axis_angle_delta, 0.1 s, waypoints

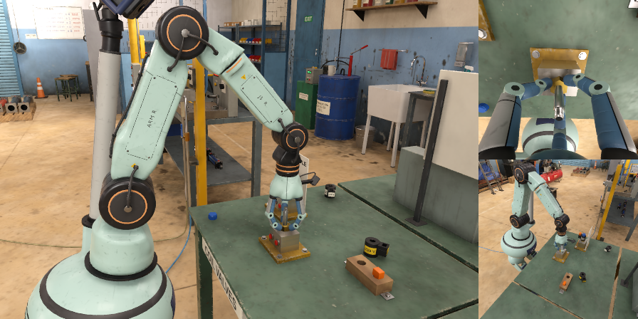R 357 -30 928, 0 0 -100, -47 -88 0, 22, tips 0 -19 145, 20 6 146, -13 12 145. Base. Camera -68 -769 1410, 35 88 -33, 93 -36 1

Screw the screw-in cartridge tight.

position: 0.0 0.0 0.9; rotation: 0.07 0.18 -0.98 0.3; gripper: 0.9; thumb: 0.0 0.3 -0.1; index: -0.5 -0.2 -0.1; middle: 0.3 -0.3 -0.1
base: 0.0 0.0 0.0
